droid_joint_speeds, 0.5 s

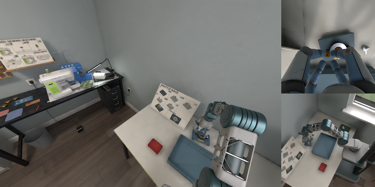R joints -14 1 41 91 0 48 146, 643 142 838, 0 0 -100, -68 -73 0, 26, tips 0 -23 157, 23 0 157, 0 22 158, -23 0 157. Torso joints 581. Base. Camera 4 221 1566, 58 53 -62, 67 -74 0

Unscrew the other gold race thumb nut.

[-0.01, 0.00, 0.03, 0.00, 0.00, -0.02, 0.04, 0.83, 0.000, 0.000, 0.000, 0.000, 0.000, 0.000, 0.000, 0.000, 0.000, 0.000, 0.000, 0.000, 0.000, 0.000, 0.000, 0.000]
